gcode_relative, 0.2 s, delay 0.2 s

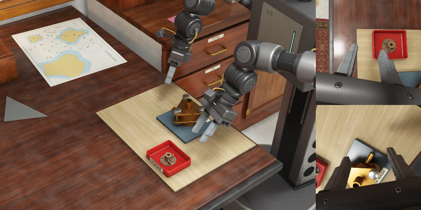R 521 -86 166, 27 -6 -96, -61 -79 -12, 64. L 591 246 181, 56 -2 -83, -3 -100 0, 37. Base. Camera 1146 1081 1065, -35 -71 -62, -90 44 1

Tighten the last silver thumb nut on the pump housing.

T1 G91 G1 X15.8 Y-18.7 Z6.3 A-4.4 B-5.4 C16.1 S75.7
